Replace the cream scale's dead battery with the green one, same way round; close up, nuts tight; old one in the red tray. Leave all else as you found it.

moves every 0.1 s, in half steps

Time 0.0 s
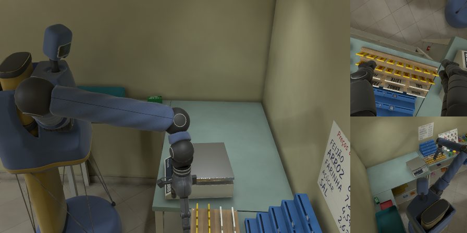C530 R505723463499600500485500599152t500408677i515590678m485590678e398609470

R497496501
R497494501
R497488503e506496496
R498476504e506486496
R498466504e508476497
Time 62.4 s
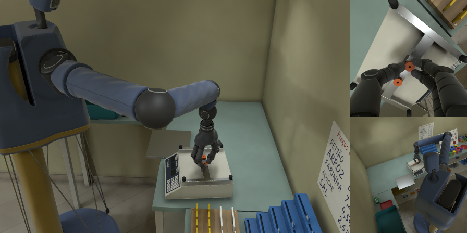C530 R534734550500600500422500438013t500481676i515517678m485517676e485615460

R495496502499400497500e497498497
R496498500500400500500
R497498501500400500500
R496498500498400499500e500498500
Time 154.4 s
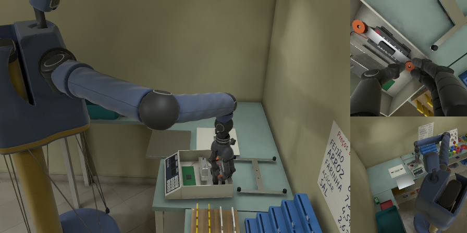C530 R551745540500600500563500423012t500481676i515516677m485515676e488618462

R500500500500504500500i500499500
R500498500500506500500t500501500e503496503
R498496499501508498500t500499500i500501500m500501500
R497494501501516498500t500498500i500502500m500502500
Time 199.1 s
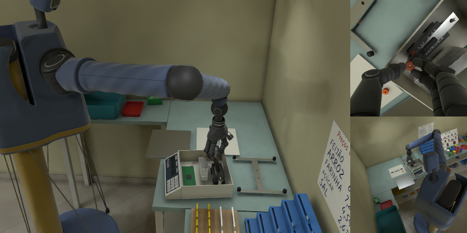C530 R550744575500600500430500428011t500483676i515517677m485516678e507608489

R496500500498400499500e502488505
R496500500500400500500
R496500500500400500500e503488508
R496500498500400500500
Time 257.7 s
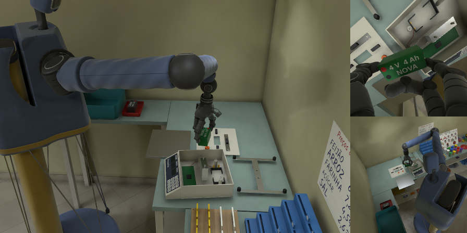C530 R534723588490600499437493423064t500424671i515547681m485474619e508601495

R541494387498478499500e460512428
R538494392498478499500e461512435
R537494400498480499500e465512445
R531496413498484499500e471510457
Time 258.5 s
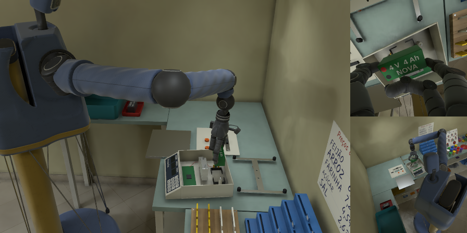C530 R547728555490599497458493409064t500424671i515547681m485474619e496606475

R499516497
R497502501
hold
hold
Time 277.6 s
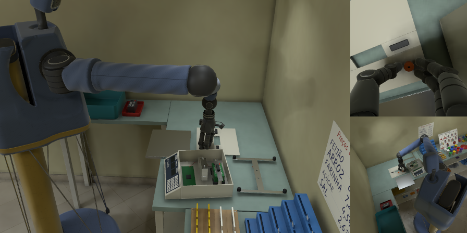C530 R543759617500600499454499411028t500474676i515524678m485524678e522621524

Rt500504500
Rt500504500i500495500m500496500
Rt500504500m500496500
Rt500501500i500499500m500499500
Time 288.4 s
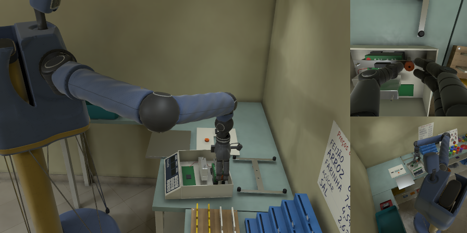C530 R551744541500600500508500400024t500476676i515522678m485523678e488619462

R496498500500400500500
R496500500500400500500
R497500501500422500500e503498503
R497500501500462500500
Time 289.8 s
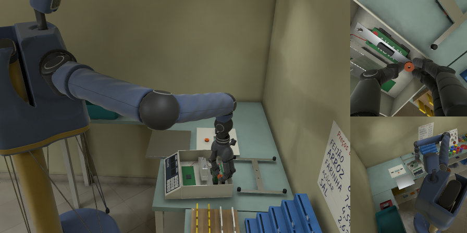C530 R551745540500600500559500419017t500478676i515518677m485519677e488618463

R498498499500520500500t500511496i500493498m500493498
R500496500500530500500i500494498m500494498
R499496502500556500500t500511496i500494498m500494498e502500501
R499496502500582500500t500511496
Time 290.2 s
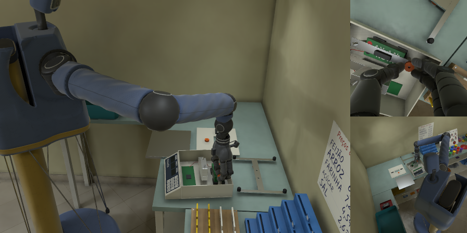C530 R551745541500600500531500405014t500480676i515516677m485517677e488618462

R500496500500596500500i500495499
R500496500501598498500e500506500
R500496500501598498500t500511496m500493498
R500496500500598500500
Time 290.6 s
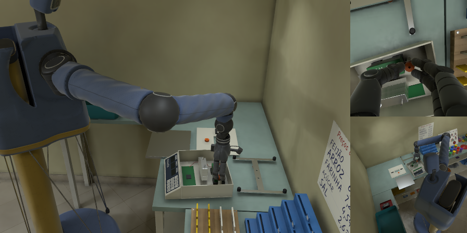C530 R551745541500600500460500408014t500480676i515516677m485517677e487619462

R500496500502596501500
R498496499500598500500e502508501
R498496499500598500500
R498496499500598500500e499502497
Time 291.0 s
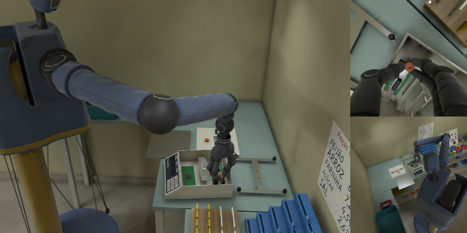C530 R551745540500600500410500457013t500481676i515516677m485517677e488621462

R498496499501598498500
R498496499501596498500
R498496499500596500500e499506497
R498496499500598500500
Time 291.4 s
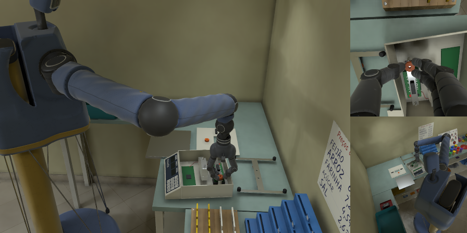C530 R551745540500600500403500526013t500481676i515516677m485518678e487622461

R497496501500598500500
R496496500500598500500e500504500
R496496500500598500500i500493497m500492497
R497496501501598498500
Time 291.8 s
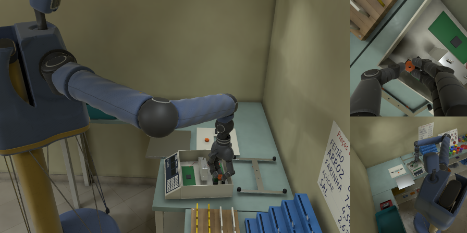C530 R551745540500600500444500583013t500481676i515516677m485517677e487623461

R497496501501598498500
R497496501500598500500e502502501
R497496501502598501500
R497496503502596501500
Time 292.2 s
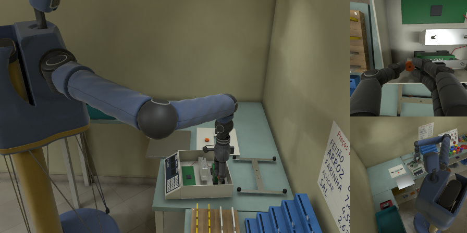C530 R551745539500600500513500599013t500481676i515516677m485517677e486624460

R497496503501598498500
R498496504500592500500e502502501
R499496502500558500500
R499496502
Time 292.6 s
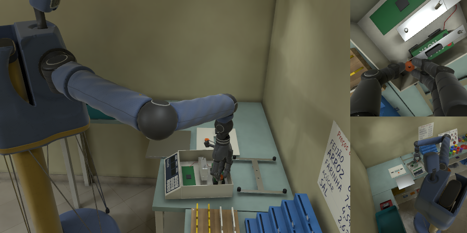C530 R550745540500600500561501579013t500481676i515516677m485517677e486624460

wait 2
Rt500505498i500497499m500496499
R499494502501496498500t500499500i500499500m500499500
R499492502501492498500t500499500i500502500m500502500
R499492502500484500500t500498500i500503500m500503500
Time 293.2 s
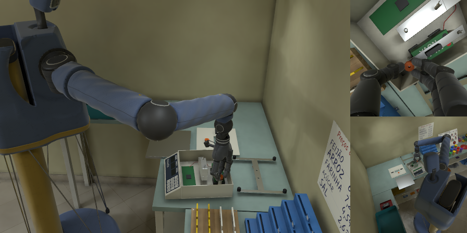C530 R551745540500600500559500581016t500479676i515517677m485517678e486625460

R497492501500454500500t500498500i500503500m500503500
R497494501500424500500
R498496499498408499500i500502500m500502500e504494506
R500496500498402499500i500502500m500502500
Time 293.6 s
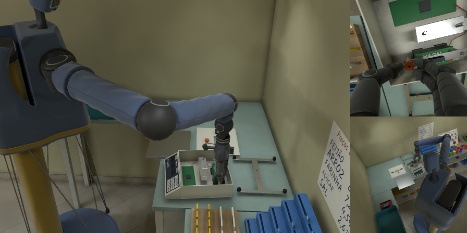C530 R551744540500600500515500599020t500477676i515520677m485520678e486624460

R499496502500400500500t500499500i500503500m500502500
R499496502500400500500
R499498502498400499500i500502500e506494507
R499498502498402499500i500501501
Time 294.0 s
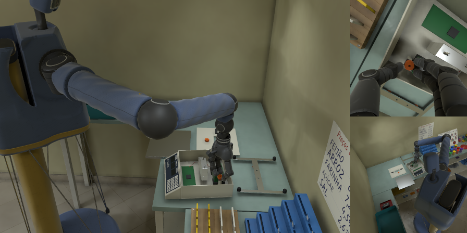C530 R551744540500600500445500583024t500476676i515522677m485522678e486623461

R499496502498402499500
R497496501500400500500e503494503
R497496501500400500500
R499496502498400499500
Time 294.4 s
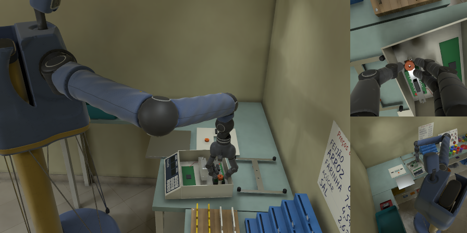C530 R551744540500600500403500525024t500476676i515523678m485522678e487621461

R497496503498402499500
R497496503500400500500e503494503
R497496503500400500500
R498496504500400500500
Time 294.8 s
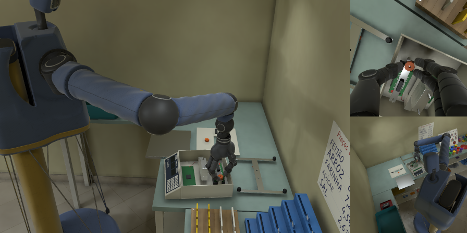C530 R551744540500600500411500454024t500476676i515523678m485522678e487620462

R497498503498400499500e503494503
R497496503498402499500
R495494502500402500500
R495496502500400500500e500494500
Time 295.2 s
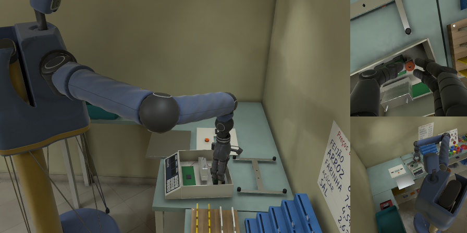C530 R551744541500600500464500407024t500476676i515523678m485522678e487619462

R496498500500400500500
R496496500500400500500
R496500500500400500500
R496502500498402499500e502494501
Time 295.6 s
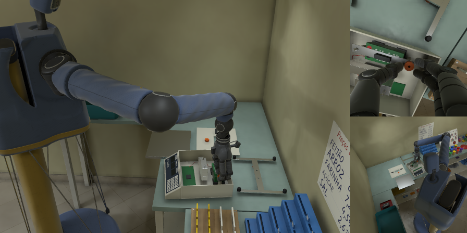C530 R551744541500600500537500407024t500476676i515523678m485522678e487619462

R496500500498430499500
R497498501500470500500
hold
R497496501
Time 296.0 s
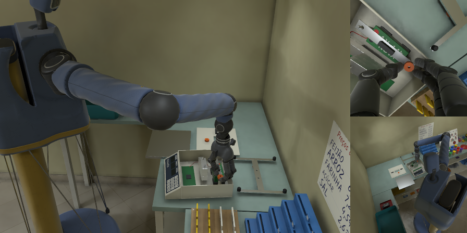C530 R551745540500600500564500423024t500476676i515523678m485522678e488618462

Rt500501500i500498500m500499500
Rt500504500i500495500m500496500
R497496501500504500500i500495500
R497496501500506500500t500499500i500496500m500496500
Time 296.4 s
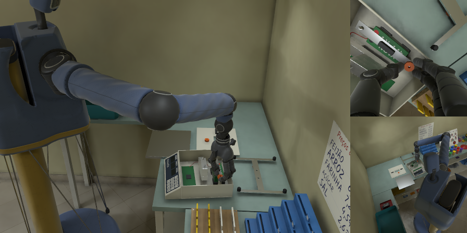C530 R551745540500600500562500422018t500478677i515519678m485519678e488618462

R497496501500508500500t500502499i500499499m500501500
R497496501500510500500t500506498i500497498m500497499
R497496501500514500500t500511496i500494497m500494497
R497496501500518500500t500511496i500493497m500493497
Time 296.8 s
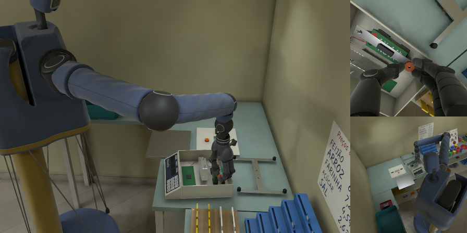C530 R551745541500600500555500417015t500480676i515517677m485518677e488618462

R500496500501524498500i500493498m500493498
R500496500501548498500
R500496500500576500500e503500503
R499498502500590500500t500510497
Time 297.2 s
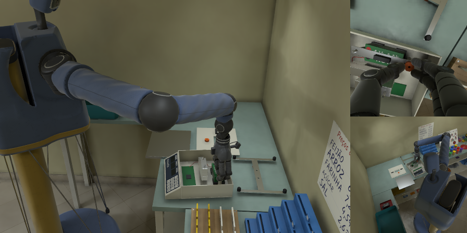C530 R551745541500600500517500401012t500481675i515515677m485517677e487618462

R499496502500596500500
R500498500500598500500
R498498499500598500500e502508501
R498498499500596500500i500493498m500493498
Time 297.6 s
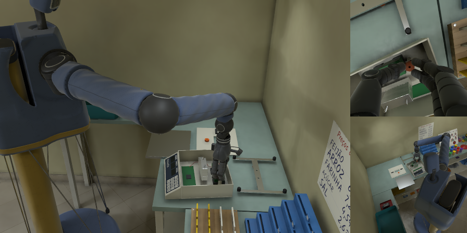C530 R551745541500600500448500415012t500482676i515516677m485517677e487620462

R498498499500596500500
R498498499500596500500e503504503
R498498499500596500500
R498498499500594500500
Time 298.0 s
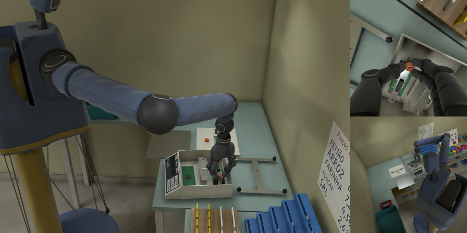C530 R551745540500600500405500469012t500482676i515515677m485517677e487621462

R497498501500596500500
R497498501500598500500e499504497
R497498501501596498500
R497498501500596500500
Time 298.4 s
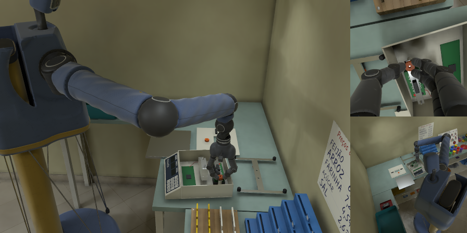C530 R551745540500600500408500538012t500482676i515516677m485517677e487622461

R497498501500596500500e499504497
R497498501500596500500
R497496501500596500500
R497498501500596500500e498506495
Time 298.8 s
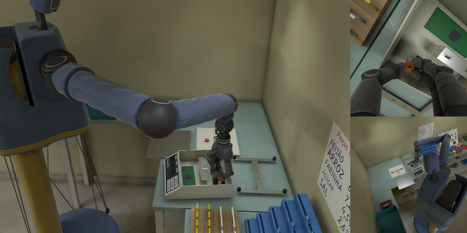C530 R551745540500600499454500589012t500482676i515516677m485517677e487623461

R497498501501596498500
R497498503501598498500
R497498503503598499500e499504502
R497498501502596501500
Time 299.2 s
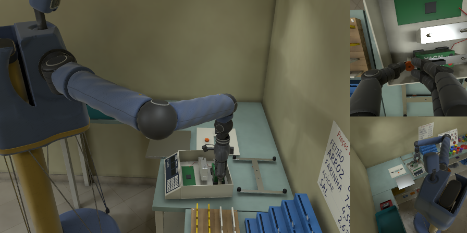C530 R550745540500600500524500597012t500482676i515515677m485516677e486624460

R499496502502596501500
R499498502500568500500
hold
R499498502501506498500
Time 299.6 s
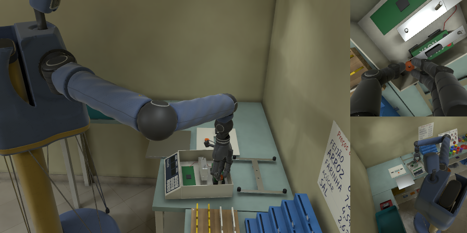C530 R550745540500600500559500581012t500481676i515515677m485516677e486625460

hold
Ri500495498
R499498502500498500500t500504498i500498499m500497499
R499496502500496500500t500499500i500501500m500501500
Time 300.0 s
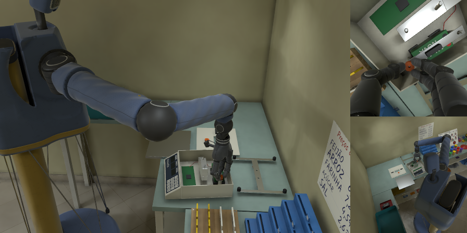C530 R550745540500600500559500581012t500481676i515515677m485516677e486625460

R499494502500492500500t500498500i500502500m500502500
R497492501500490500500t500497500i500503500m500503500
R497492501498466499500i500503500m500504500
R497494501498432499500t500498500m500503500e502492501
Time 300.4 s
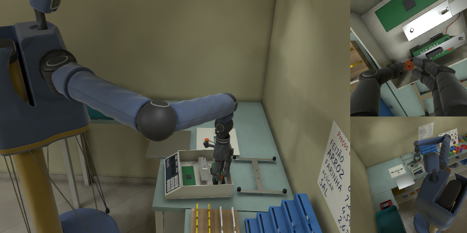C530 R551744540500600500543500590019t500478676i515519677m485520677e486625460

R499496502500408500500i500503500m500503500
R500496500500402500500i500503501m500502501
R500498500498402499500i500503501m500502501e502496501
R500496500498400499500t500499501
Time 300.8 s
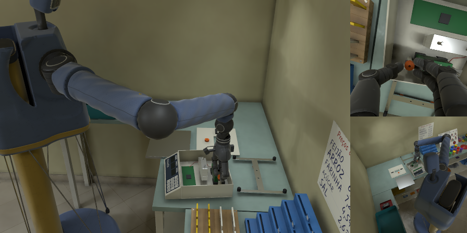C530 R551744540500600500473500596023t500477676i515522678m485522678e486624460

R499496502500400500500
R499496502500402500500t500499500e503496503
R499496502500402500500
R498496504498400499500
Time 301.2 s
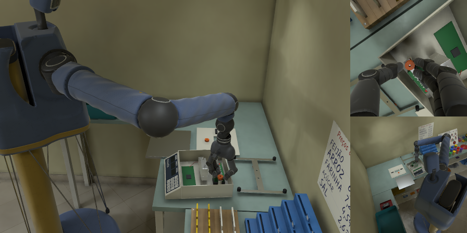C530 R551744540500600500416500554024t500476676i515522678m485522678e487622461

R497498503498400499500e502496501
R497496503500400500500
R497496503500400500500
R497496503500400500500e503494503
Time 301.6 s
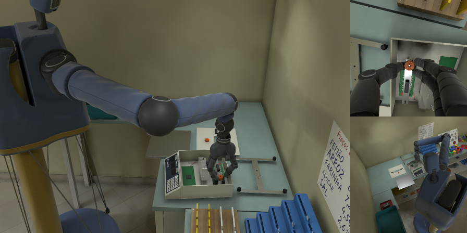C530 R551744540500600500401500483024t500475676i515522678m485522678e487622461

R497496503498400499500
R498496504499402497500
R497496503500400500500e503494503
R497496501500402500500
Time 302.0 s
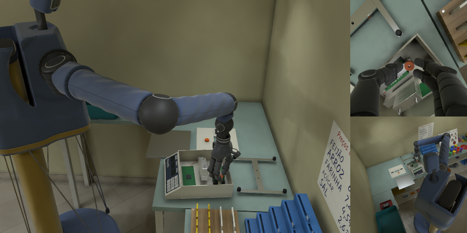C530 R551744541500600500438500421024t500475676i515522678m485522678e487620462

R497496503500400500500
R495498502500402500500e503496503
R496496500500400500500
R496496500498400499500
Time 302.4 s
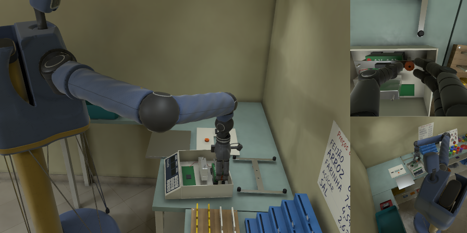C530 R551744541500600500506500400024t500475676i515522678m485522678e487619462

R496500500498400499500e503496503
R496500500500402500500
R496500500500420500500
R496500500500456500500
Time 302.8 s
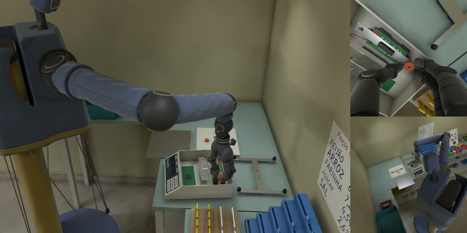C530 R551745540500600500564500423024t500475676i515522678m485522678e487618462

hold
hold
R497496501500502500500t500503500i500496500m500497500
R497496501500506500500t500504500i500495500m500495500
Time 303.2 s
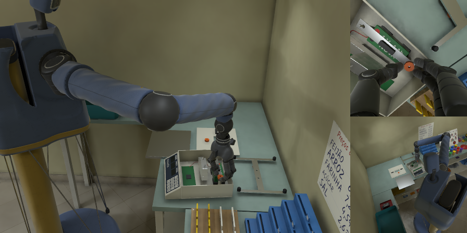C530 R551745540500600500565500424021t500477676i515521678m485521678e487618462

R497496501500508500500t500504500m500495500
R497496501500510500500t500500501i500499500m500499500
R498496499501512498500t500503499i500497499m500498499
R498498499501514498500t500507497i500495498m500495498
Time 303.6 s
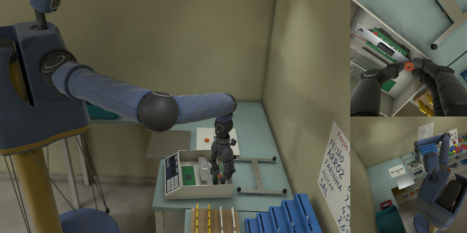C530 R551745540500600500558500419017t500478677i515517678m485518678e487618462

R497498501500520500500t500510496i500493497m500493497e506496507
R499496502500530500500
R499496502500556500500t500509497i500494498m500494498
R499496502500582500500t500510496i500494498m500493498
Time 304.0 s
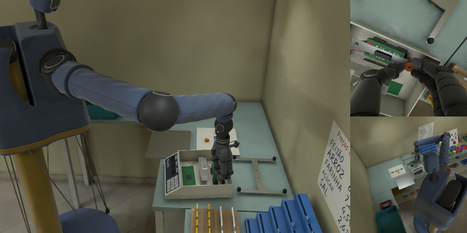C530 R551745541500600500530500404013t500480676i515515677m485517677e487618462

R500496500500594500500
R500496500500596500500e502504501
R500496500500598500500
R500496500500598500500
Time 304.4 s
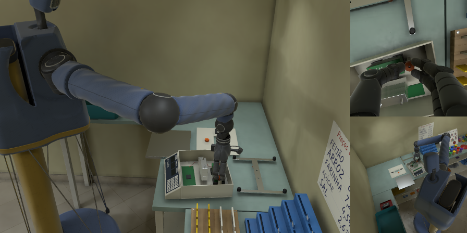C530 R551745541500600500460500408013t500481676i515515677m485517677e488619462

R500496500501598498500e501508503
R500496500501596498500
R498496499500598500500
R498496499500598500500e502506501
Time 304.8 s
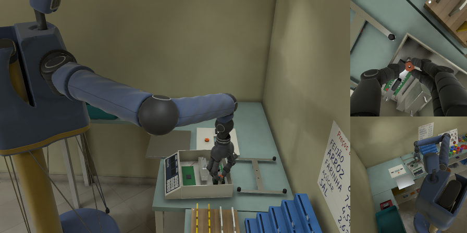C530 R551745540500600500410500457012t500481675i515515677m485517678e487621462

R498496499500598500500
R498496499500598500500t500509497m500492497
R498496499501598498500e497506497
R497498501501596498500
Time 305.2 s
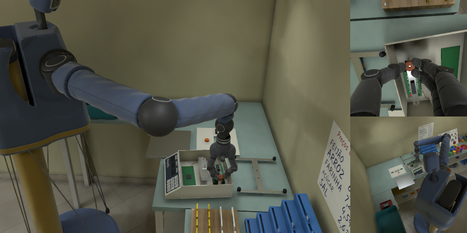C530 R551745540501600500404501527012t500482675i515515677m485517678e487622461

R497496501502596501500
R497496501502596501500e500506500
R497498501500598500500
R497496501500596500500
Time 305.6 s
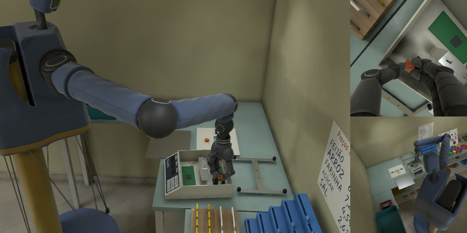C530 R551745540500600500445500583012t500482675i515515677m485517678e486623461

R497496501500598500500e499504497
R497498501503598499500
R497496503503598499500
R497496503500598500500e502504501
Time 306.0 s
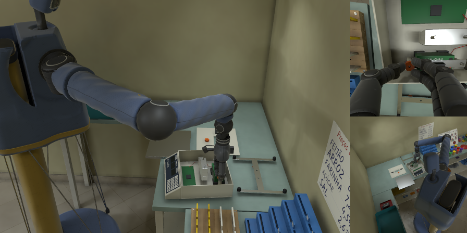C530 R551745540500600500513500599012t500482675i515515677m485516677e486625460

R497498503500598500500i500493498m500491496
R498496504500592500500
R497496501503558499500
hold
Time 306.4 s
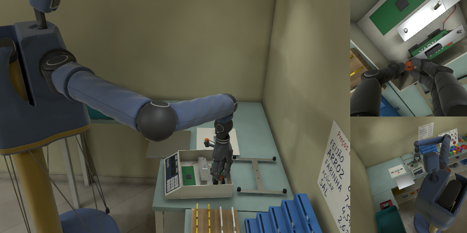C530 R550745540500600500561500579011t500481676i515515677m485515676e486625460

R498498499500502500500
R499498502
hold
Rt500507498i500496499m500495499
Rt500502499i500499499m500498499
R497498501500496500500t500499500i500501500m500501500
